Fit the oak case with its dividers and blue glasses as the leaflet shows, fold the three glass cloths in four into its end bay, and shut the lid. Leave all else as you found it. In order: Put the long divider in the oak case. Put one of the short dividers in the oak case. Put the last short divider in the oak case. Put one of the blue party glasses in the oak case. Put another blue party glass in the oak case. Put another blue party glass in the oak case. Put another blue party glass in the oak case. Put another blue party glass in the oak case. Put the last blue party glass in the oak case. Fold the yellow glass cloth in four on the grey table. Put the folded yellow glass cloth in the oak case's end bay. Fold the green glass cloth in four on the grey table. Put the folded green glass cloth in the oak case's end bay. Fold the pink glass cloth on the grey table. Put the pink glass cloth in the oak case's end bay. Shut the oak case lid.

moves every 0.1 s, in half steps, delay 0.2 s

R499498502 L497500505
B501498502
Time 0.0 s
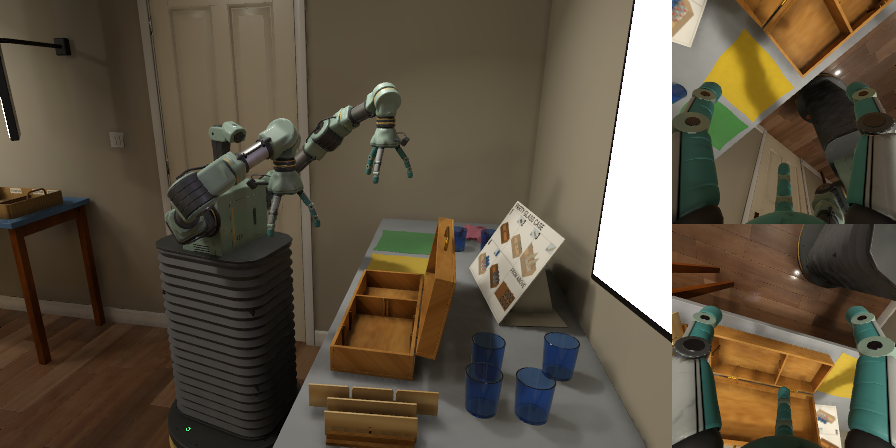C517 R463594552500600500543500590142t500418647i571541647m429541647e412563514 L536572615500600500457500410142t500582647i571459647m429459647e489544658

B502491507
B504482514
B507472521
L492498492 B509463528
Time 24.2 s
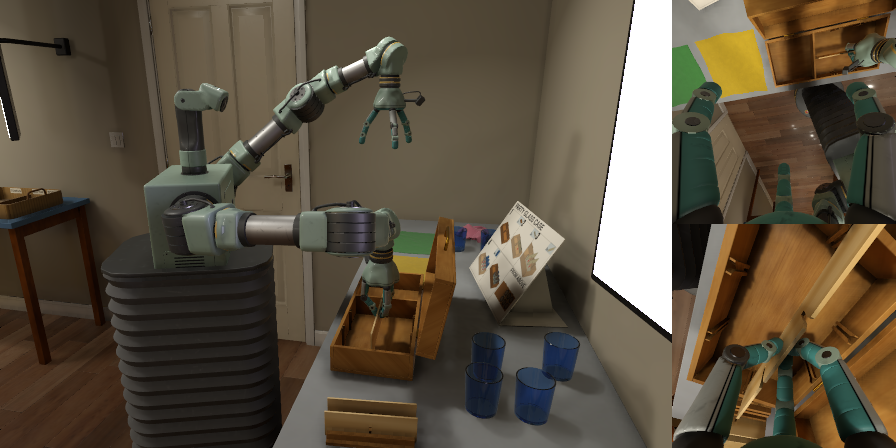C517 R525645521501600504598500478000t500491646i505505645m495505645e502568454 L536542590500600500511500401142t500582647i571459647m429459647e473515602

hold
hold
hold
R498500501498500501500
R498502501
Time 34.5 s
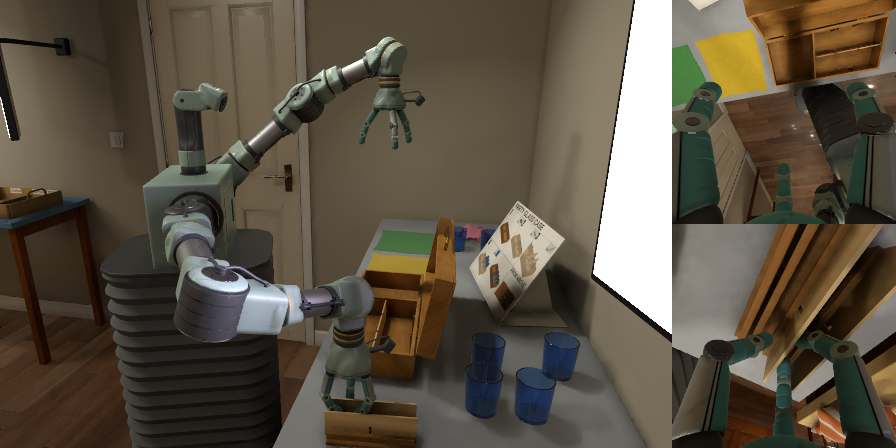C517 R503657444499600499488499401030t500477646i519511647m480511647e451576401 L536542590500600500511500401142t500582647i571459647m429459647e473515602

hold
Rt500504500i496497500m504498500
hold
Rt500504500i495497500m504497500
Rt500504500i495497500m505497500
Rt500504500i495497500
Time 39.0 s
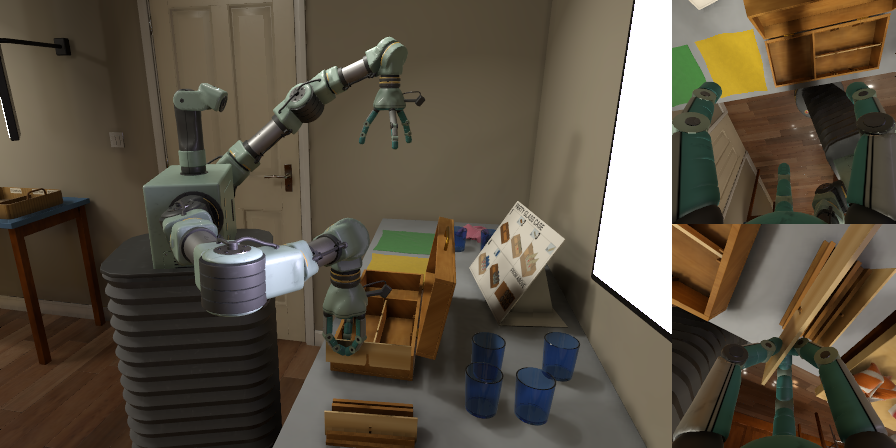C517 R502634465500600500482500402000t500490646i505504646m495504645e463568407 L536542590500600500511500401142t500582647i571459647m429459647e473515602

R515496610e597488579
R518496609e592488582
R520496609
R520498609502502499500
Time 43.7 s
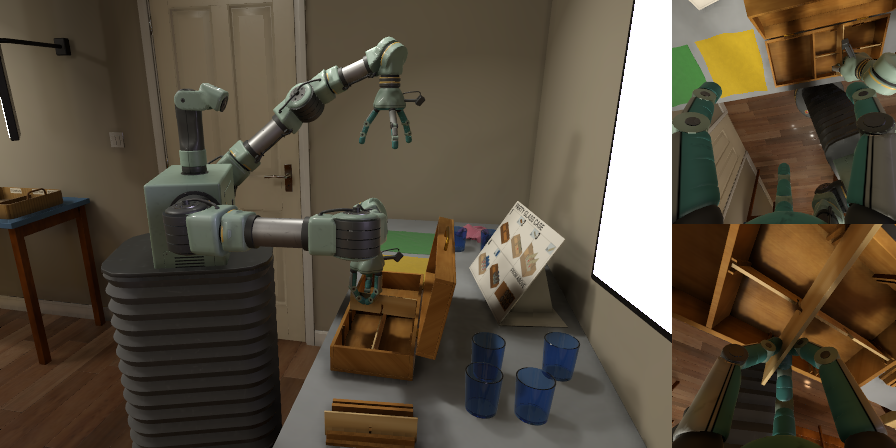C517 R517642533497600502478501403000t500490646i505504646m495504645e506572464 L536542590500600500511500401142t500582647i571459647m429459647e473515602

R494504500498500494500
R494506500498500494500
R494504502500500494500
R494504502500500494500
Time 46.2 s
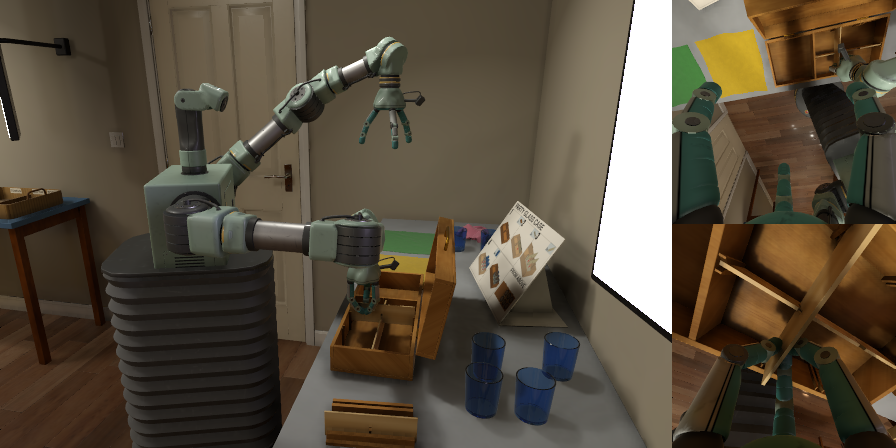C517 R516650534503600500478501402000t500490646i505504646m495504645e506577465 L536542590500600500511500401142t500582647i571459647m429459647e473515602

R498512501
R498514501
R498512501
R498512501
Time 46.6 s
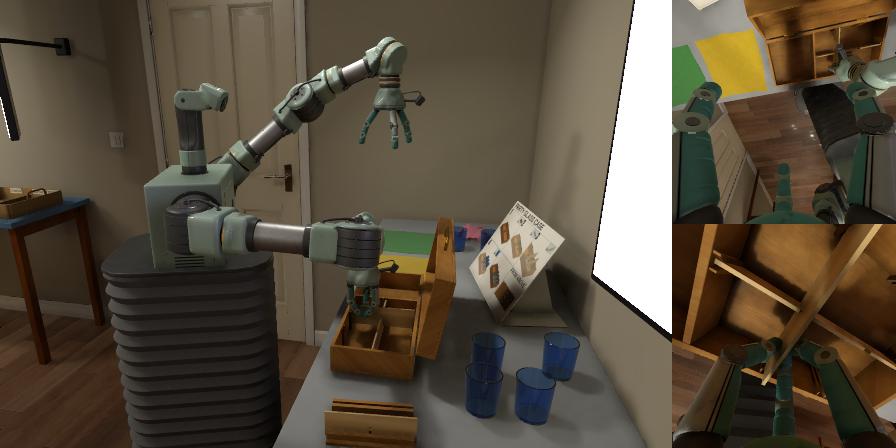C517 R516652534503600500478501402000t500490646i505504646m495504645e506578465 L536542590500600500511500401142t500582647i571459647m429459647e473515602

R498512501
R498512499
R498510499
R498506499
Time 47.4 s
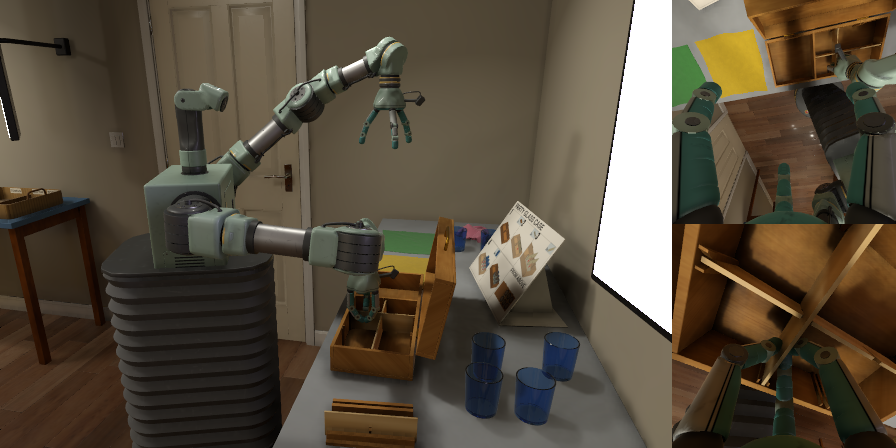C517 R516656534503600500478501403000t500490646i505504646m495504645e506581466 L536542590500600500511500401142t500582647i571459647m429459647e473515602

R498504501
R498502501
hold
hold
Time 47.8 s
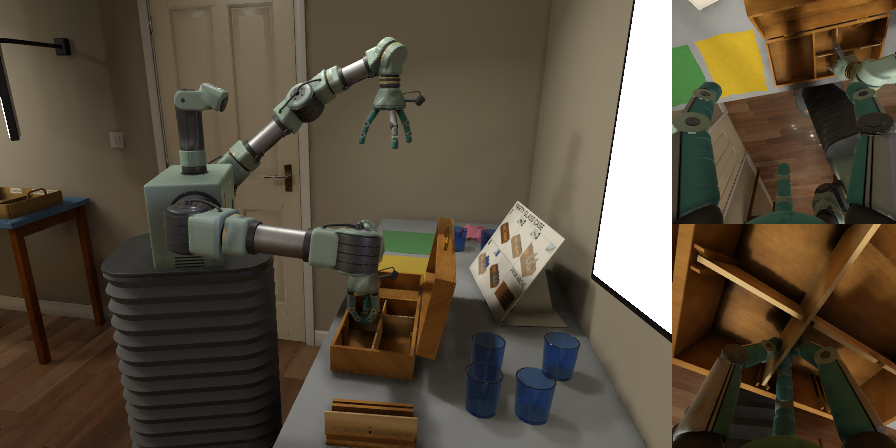C517 R516657534504600500478501403000t500490646i505504646m495504645e506581466 L536542590500600500511500401142t500582647i571459647m429459647e473515602

hold
Rt500514492i483489487m517490488
Rt500499500i499500500m501500500
Rt500499500i501501500m499501500
Rt500498500i502501500m498501500
Rt500497499i503501499m497501499
Rt500492500i508504500m493503500
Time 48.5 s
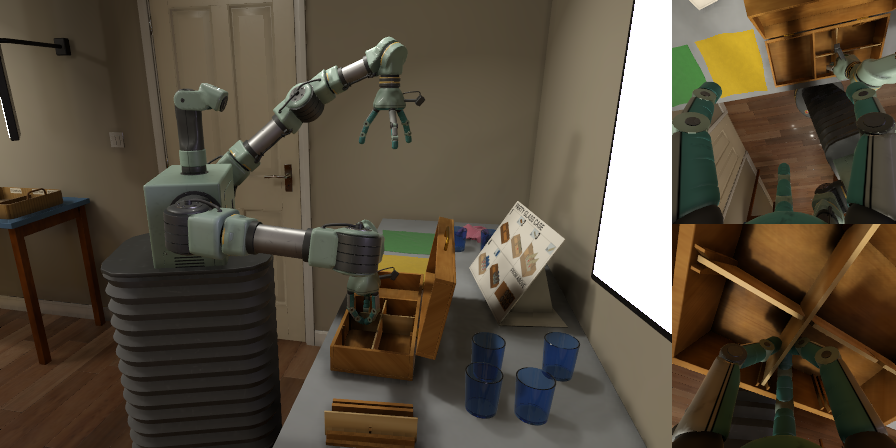C517 R516657534504600500478501402004t500488647i507505647m493506646e506582466 L536542590500600500511500401142t500582647i571459647m429459647e473515602

Rt500487500i512506500m489505501
Rt500491501m490505501
Rt500497500
Rm493503501
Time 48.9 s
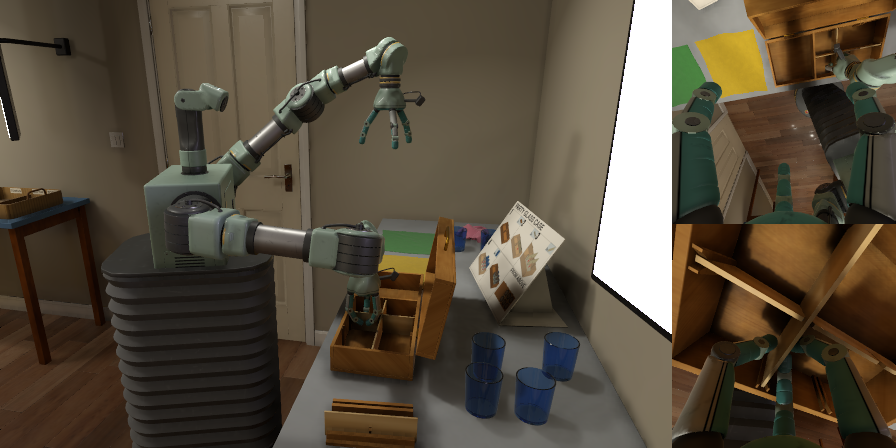C517 R516657534503600500478501402017t500480646i513508646m487508646e506582466 L536542590500600500511500401142t500582647i571459647m429459647e473515602

R494498500t500501500i503501501m492503502
Ri504501501m491503502
Ri505501501m490504502
Rm489504502
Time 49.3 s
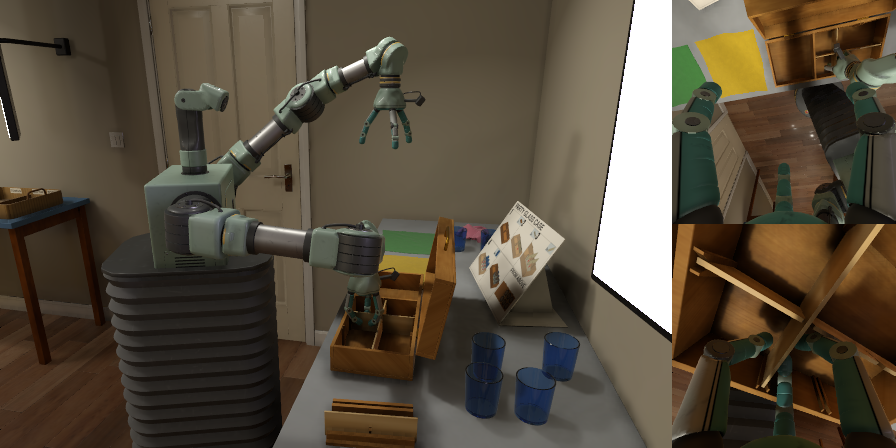C517 R516657534503600500478501402025t500477647i517511646m485510645e506582466 L536542590500600500511500401142t500582647i571459647m429459647e473515602

Ri506501501m488504502
Ri507501502m487504503
Rm486504503
Ri508501502m485504503
Ri509501502
Rm484504503
Ri510501502m483505503
R493492498m482505503
R491484498i511501502m482505503
R491470498500500500500i512501502m481505503
R491456498499500502500
R491442498i510501502m484503502
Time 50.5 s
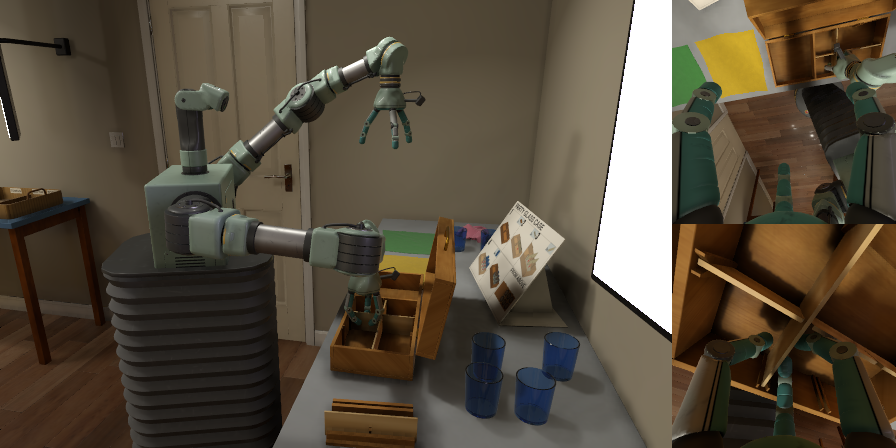C517 R517657534503600500478501402028t500477647i518511646m482512646e506581466 L536542590500600500511500401142t500582647i571459647m429459647e473514602

R490434494499502504500m487501501
R491434482i496500499
R492442463i492499499m508497499
R488456437501498502500i492499498m513497498
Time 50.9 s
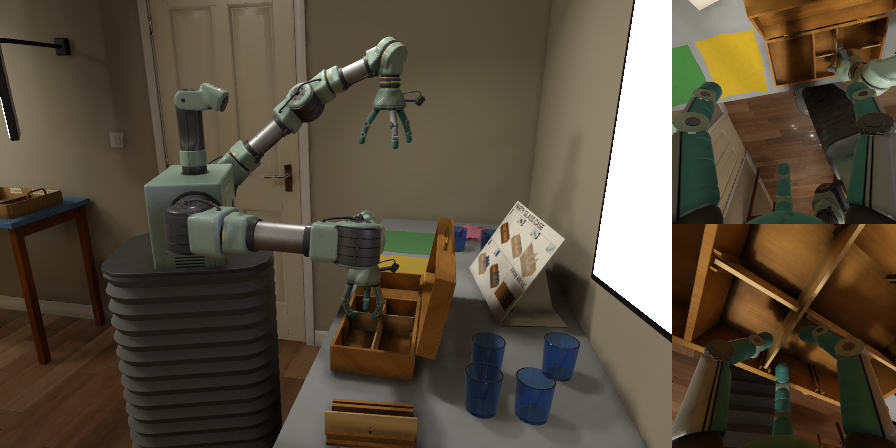C517 R515649533502600500478500402044t500477647i529512648m468515648e506576465 L536542590500600500511500401142t500582647i571459647m429459647e473514602

R484468415m513497498
R481478397501496502500
R479484388i499500500
R477488382498496501500
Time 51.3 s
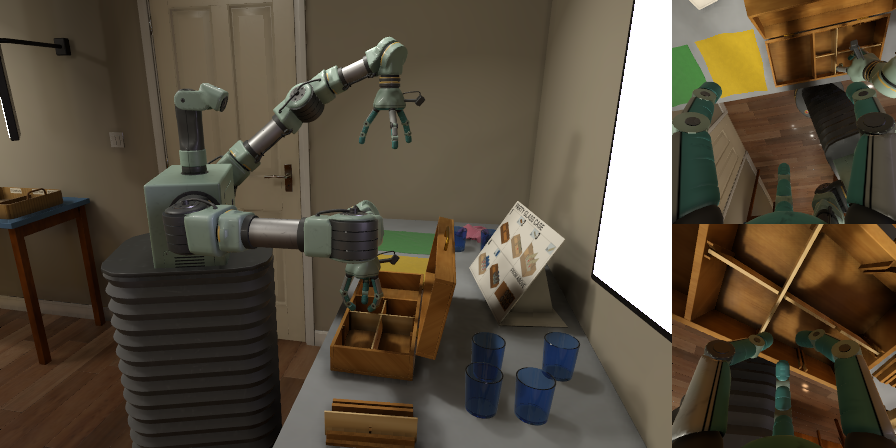C517 R514642526501600500478501402033t500477647i521511647m476512647e503571457 L536542590500600500511500401142t500582647i571459647m429459647e473515602

R477488382498496501500m501500500
R479488381498496501500
R479488381
R479490381500496500500
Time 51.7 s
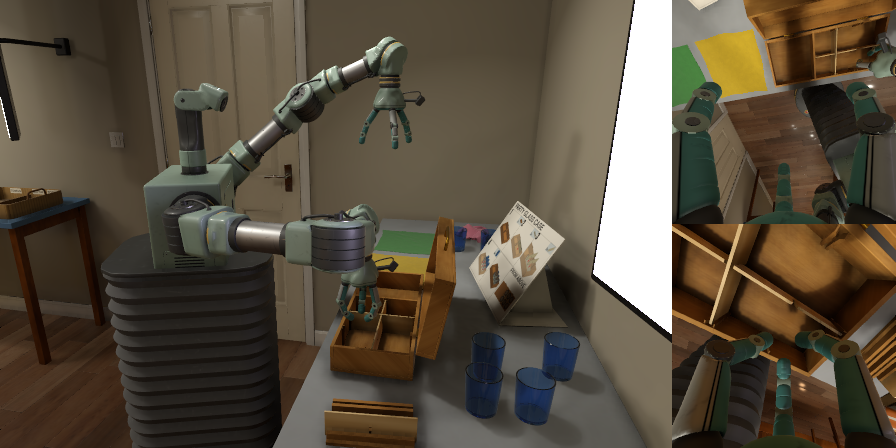C517 R511640505501600500480500402031t500477647i520511647m480512646e493569436 L536542590500600500511500401142t500582647i571459647m429459647e473515602

R479492381
R479494381498496501500
R481496383498496501500
R481500383
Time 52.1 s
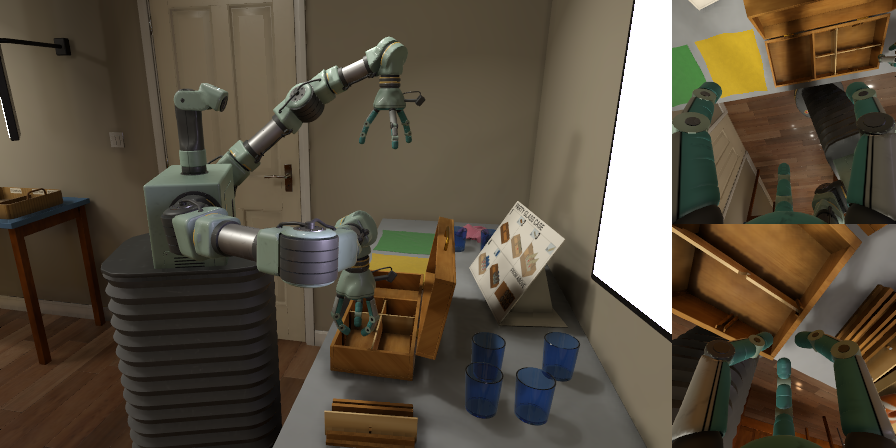C517 R508639489500600501482501402030t500477647i520511647m480512646e483568423 L536542590500600500511500401142t500582647i571459647m429459647e473515602

R483502382500496500500
R483504382
R483504380500496500500
R483502380
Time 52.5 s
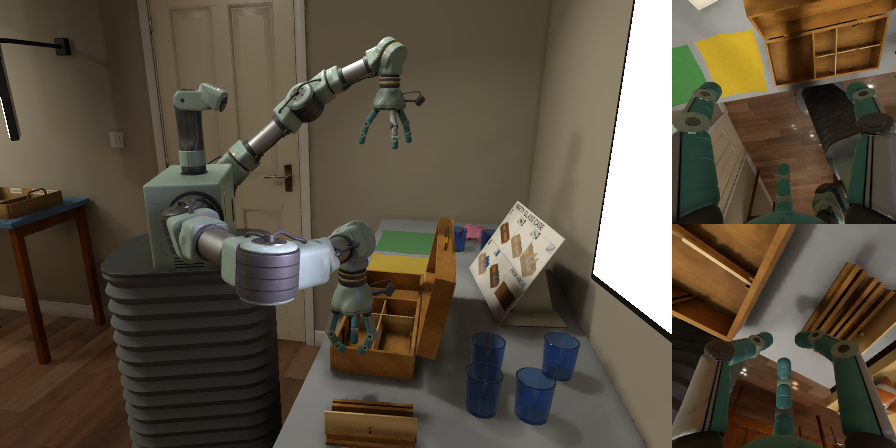C517 R505639467500600500484501401030t500477647i520511647m480512646e464569408 L536542590500600500511500401142t500582647i571459647m429459647e473515602

R483502382498496501500
R483506388
R486510398498496501500
R487518418
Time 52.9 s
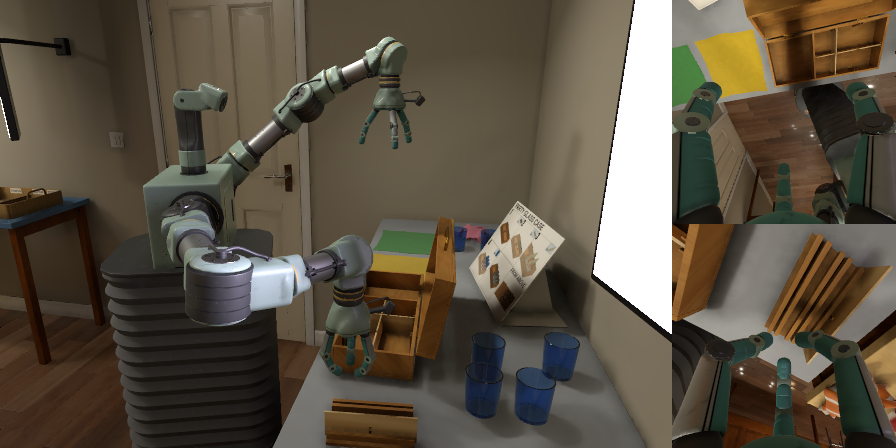C517 R503640451500600501486501401030t500477647i520511647m480512646e452571402 L535542590500600500511500401142t500582647i571459647m429459647e473515602

R489526441
R493538467
R496544485
R498550494
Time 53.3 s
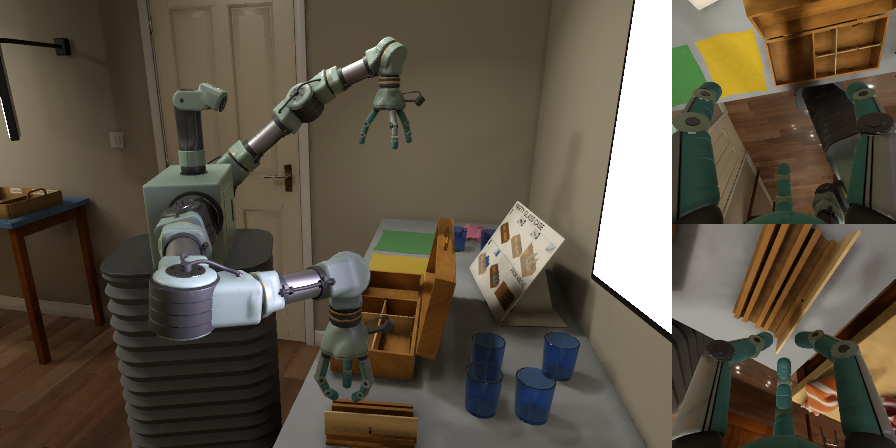C517 R501642436500600501487501401030t500477647i520511647m480512646e442574398 L535542590500600500511500401142t500582647i571459647m429459647e473515602

R498550501
R499546502499500498500
R497540503
R496530501
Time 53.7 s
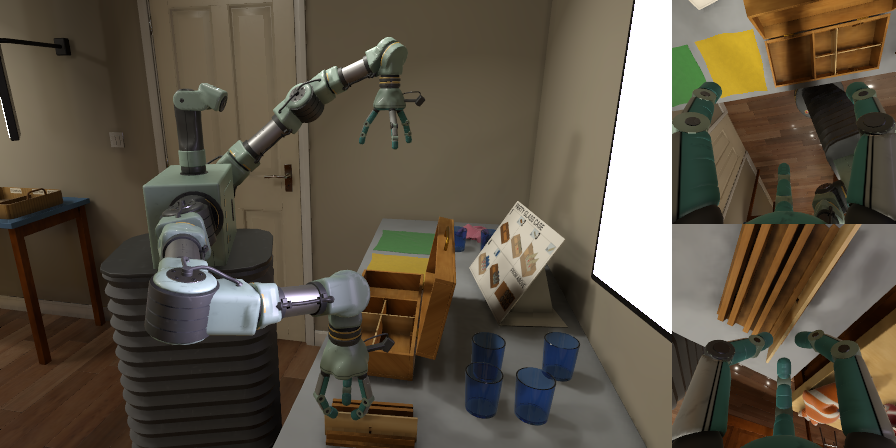C517 R501651434500600500487500401030t500477647i520511647m480512646e442576398 L536542590500600500511500401142t500582647i571459647m429459647e473515602

R498520501
R498510501
hold
hold
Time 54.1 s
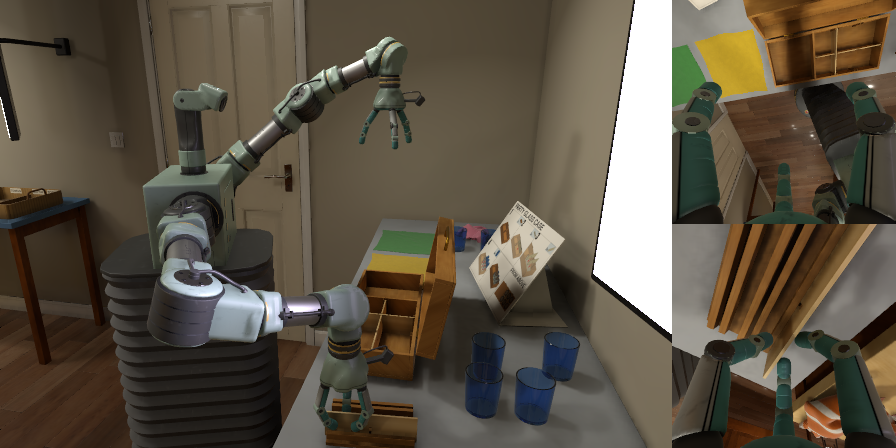C517 R501657434500600500487500401030t500477647i520511647m480512646e443576398 L536542590500600500511500401142t500582647i571459647m429459647e473515602

hold
hold
hold
R499496502
hold
R499496504
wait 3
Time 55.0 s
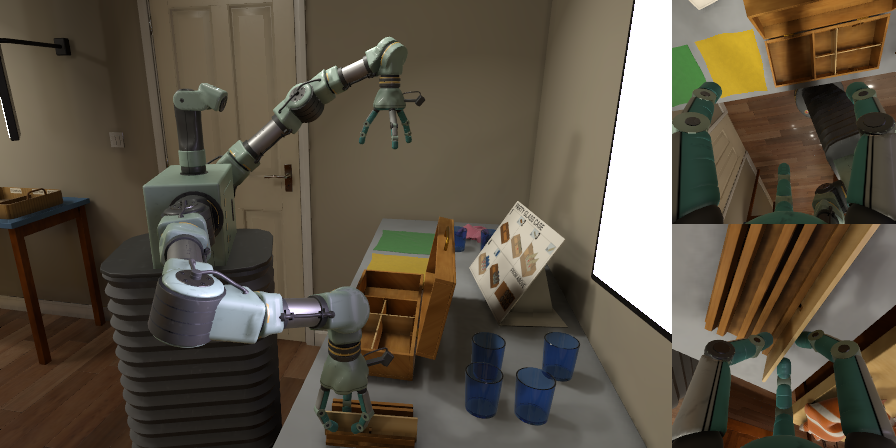C517 R501657434500600500487500401030t500477647i520511647m480512646e443576398 L536542590500600500511500401142t500582647i571459647m429459647e473515602

hold
Rt500505500i496498500m504498500
hold
Rt500505500i495498500m504498500
Rt500505500i495497500m504497500
Rt500505500i495497500m504497500
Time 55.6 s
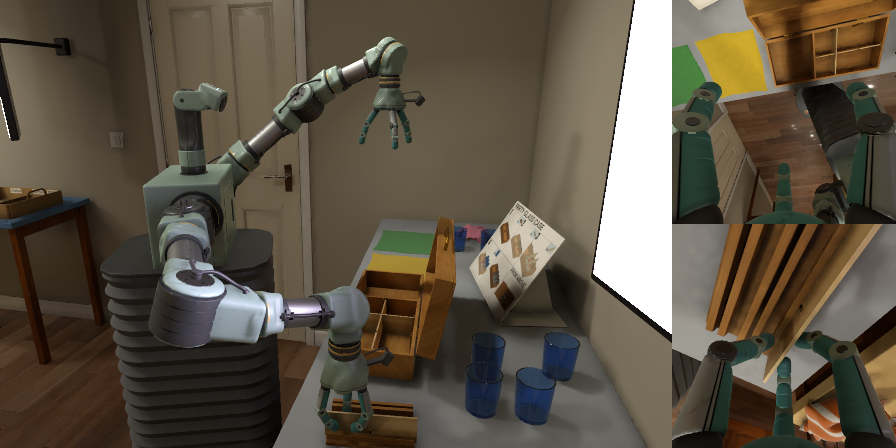C517 R501657434500600500487500401023t500481647i517510647m483510647e444576398 L536542590500600500511500401142t500582647i571459647m429459647e473515602

Rt500505500i495497500m504497500
Rt500505500i495497500m504498500
Rt500505500i495497500m504498500
Rt500505500i495497500m505498500
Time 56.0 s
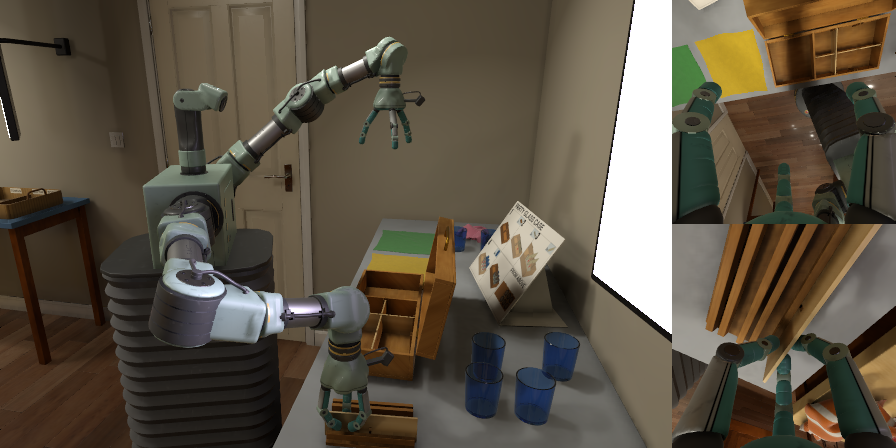C517 R501657434500600500487500401013t500486647i512507647m487507647e444576398 L536542590500600500511500401142t500582647i571459647m429459647e473515602

Rt500500499i500499500m505497500
Ri501499499m505497500
Rm505496499
Rt500508497i491495496m506495496
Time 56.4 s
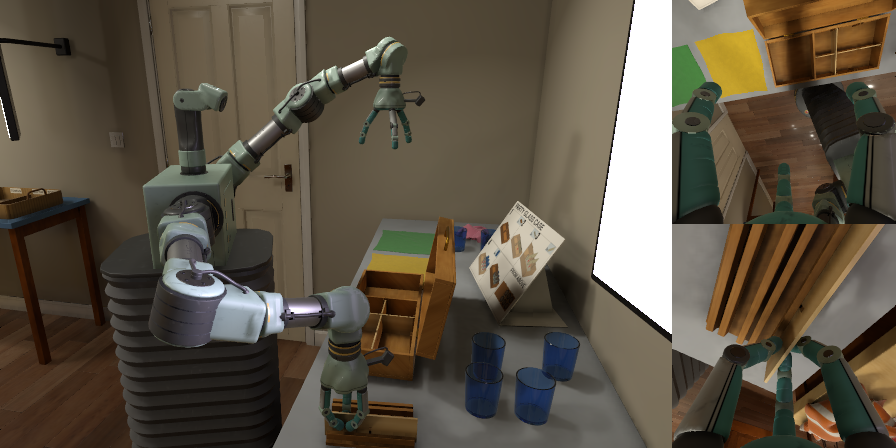C517 R501657434500600500487500401006t500489648i509506648m491506647e444576398 L536542590500600500511500401142t500582647i571459647m429459647e473515602

Rt500519491i478487486m518489486
Rt500527483i469482474m527483474
Rt500528480i469481470m530481470
Rt500527481
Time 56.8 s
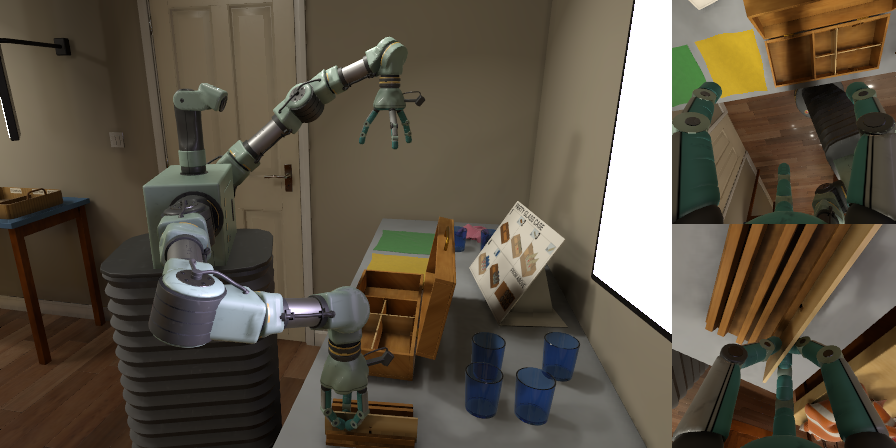C517 R501657434500600500487500401000t500490647i506505646m495505646e444576398 L536542590500600500511500401142t500582647i571459647m429459647e473515602

Ri470481471
Rm530481471
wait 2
R496494501
R496490501
R498482501
R498476501
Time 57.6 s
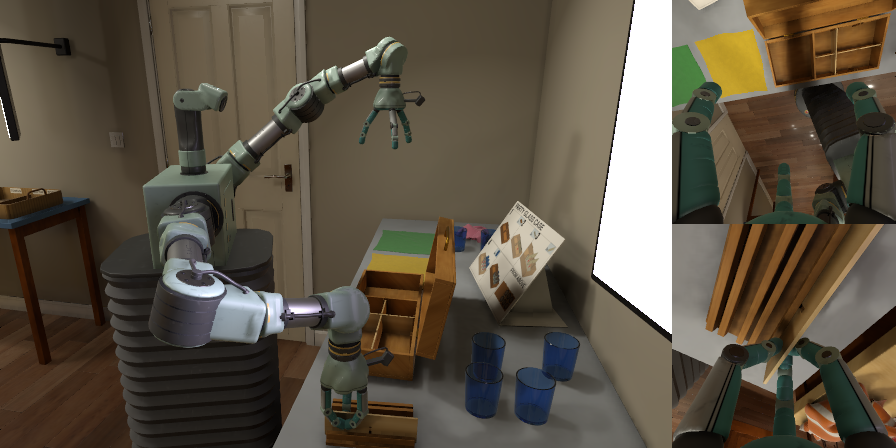C517 R501657434500600500487500401000t500491646i505504645m495504646e444576398 L536542590500600500511500401142t500582647i571459647m429459647e473515602

R498470501
R496464501
R499460502
R499456502
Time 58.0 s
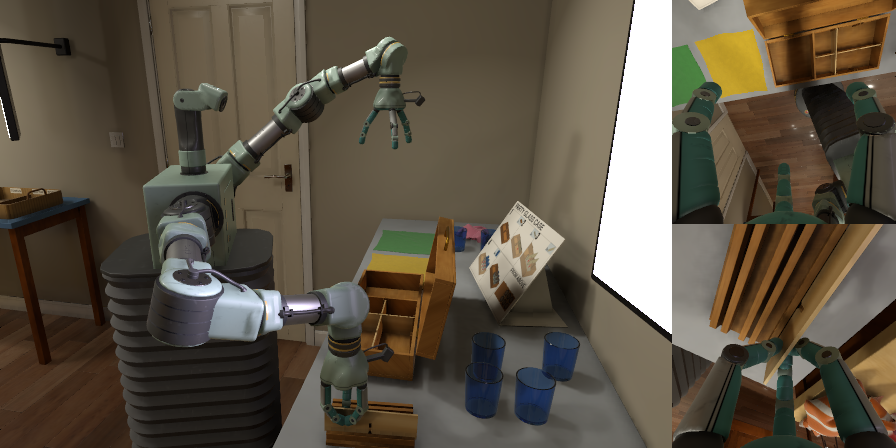C517 R501654434500600500487500401000t500491646i505504645m495504646e443576398 L536542590500600500511500401142t500582647i571459647m429459647e473515602

R499448502
R497442503
R497436505
R497434511
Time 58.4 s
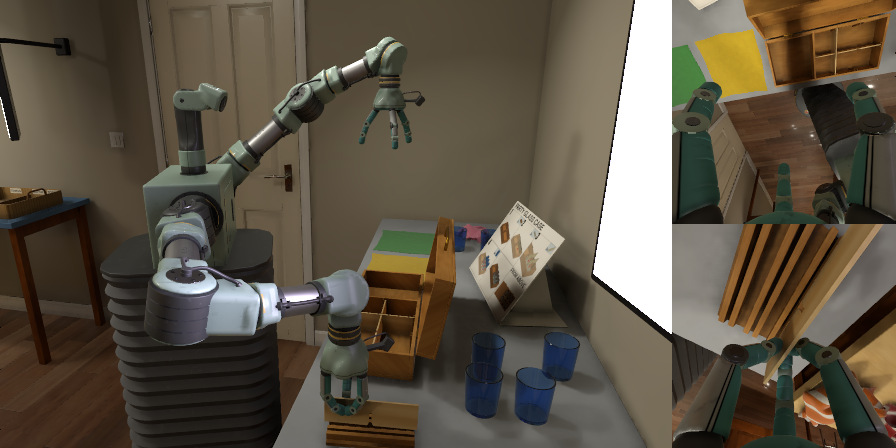C517 R501648434500600500487500401000t500491646i505504645m495504646e441575398 L536542590500600500511500401142t500582647i571459647m429459647e473515602

R495440526
R492448546500502500500
R490462574500506500500e542478517
R489476594500508500500
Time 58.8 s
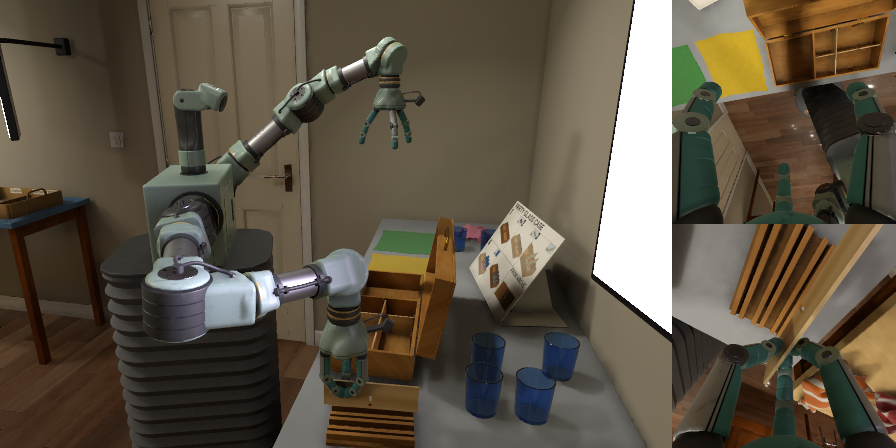C517 R501638436501600500487500401000t500491646i505504645m495504646e442574398 L535542590500600500511500401142t500582647i571459647m429459647e473515602

R489486609501508502500
R491490615501508502500
R495494616501506502500t500526482
R501494614500506500500
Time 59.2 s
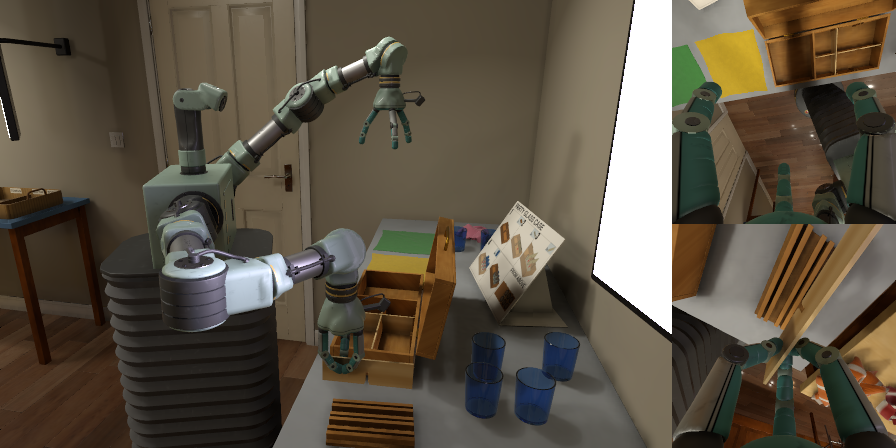C517 R500634450500600500484500401000t500491646i505504645m495504646e451570401 L536542590500600500511500401142t500582647i571459647m429459647e473515602

R510496609
R514496608e597486562
R518496607502502499500t500527482e594484567
R518496607
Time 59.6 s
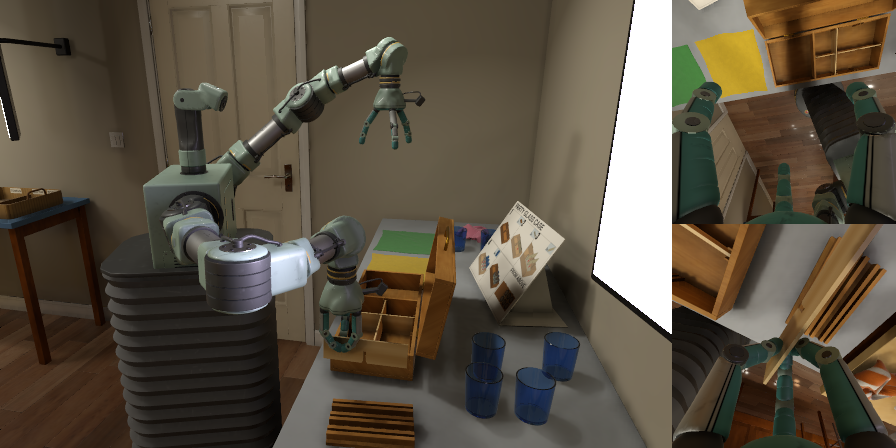C517 R500634466500600500481500402000t500491646i505504645m495504646e462568407 L536542590500600500511500401142t500582647i571459647m429459647e473515602

R519496605500502500500
R519498605500502500500
R521498604
R521498604502502499500
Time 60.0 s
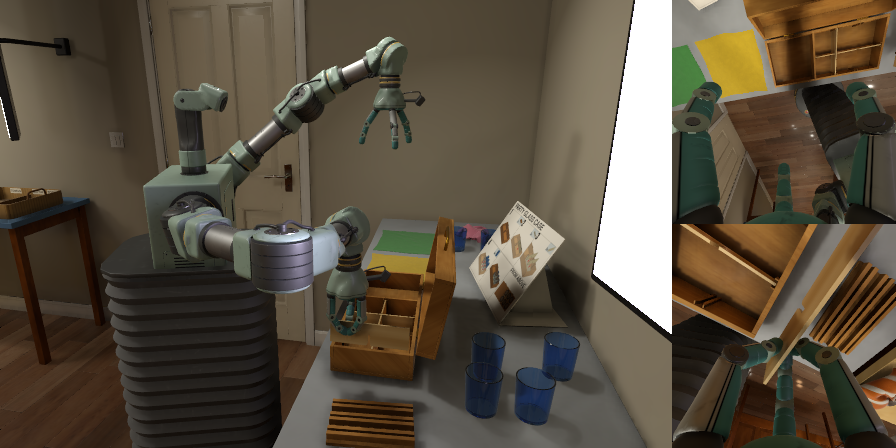C517 R504633484500600500480500402000t500491646i505504645m495504646e481566421 L536542590500600500511500401142t500582647i571459647m429459647e473515602

R521498602
R518498599501502498500
R514504585499502498500
R511510570
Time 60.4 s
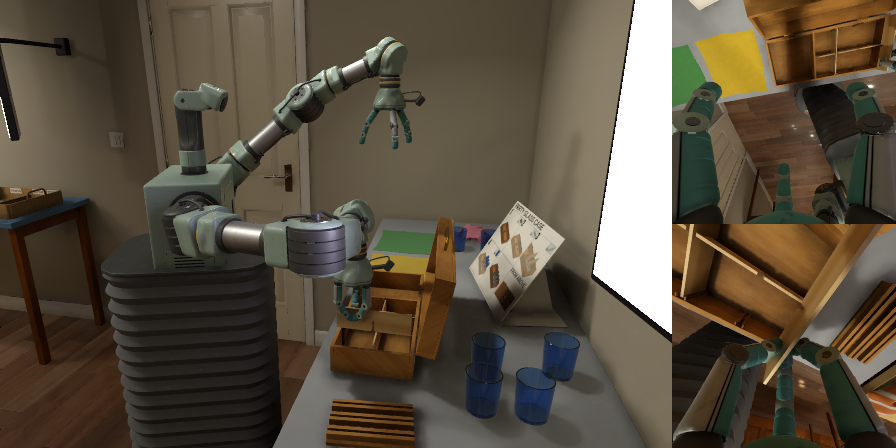C517 R507634498500600500479500402000t500491646i505504645m495504646e489566431 L536542590500600500511500401142t500582647i571459647m429459647e473515602

R507514546
R504518528
R499516513
R499512504
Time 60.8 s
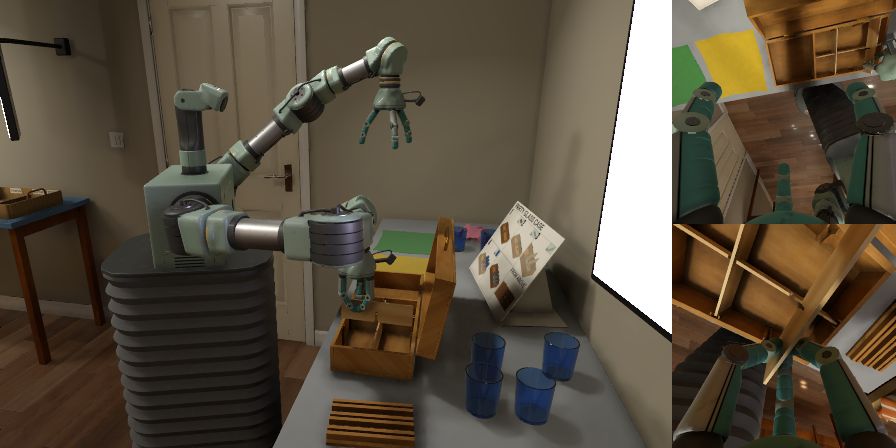C517 R510635511500600499478500402000t500491646i505504645m495504646e497567443 L536542590500600500511500401142t500582647i571459647m429459647e473515602

hold
hold
hold
hold
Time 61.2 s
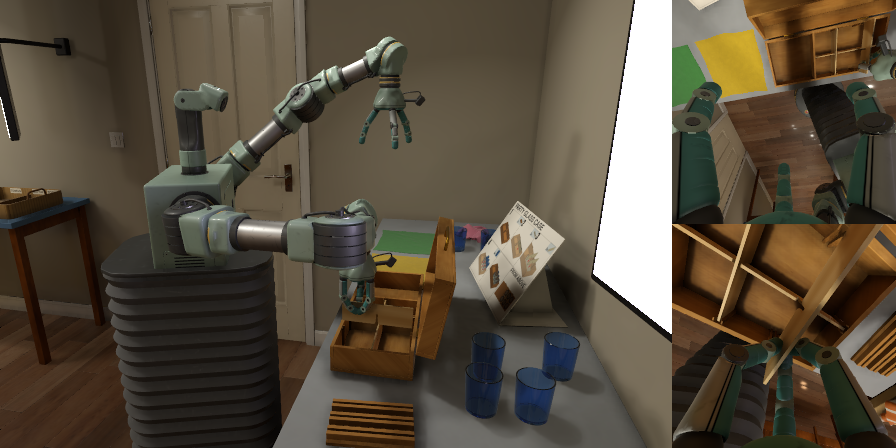C517 R510638512500600500478500402000t500491646i505504645m495504646e498568444 L536542590500600500511500401142t500582647i571459647m429459647e473515602

R499500502501502504500
R499502502504502507500
R499506502
R498508501502500506500
R498508501
